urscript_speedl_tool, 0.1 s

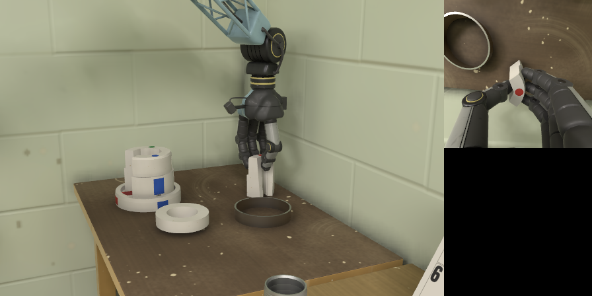R 97 336 1229, 0 100 0, -44 0 90, 18, tips 0 -20 175, 30 14 178, 0 22 178, -30 14 178. Camera 1206, 0 24 97, 100 0 0

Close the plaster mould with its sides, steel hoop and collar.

speedl(in_tool([0.008, -0.005, -0.020, 0.00, 0.00, 0.00]), a=5)
rq_move(249)
set_thumb([0.000, 0.000, 0.000])
set_index([0.000, 0.000, 0.000])
set_middle([0.000, 0.000, 0.000])
set_ring([0.000, 0.000, 0.000])
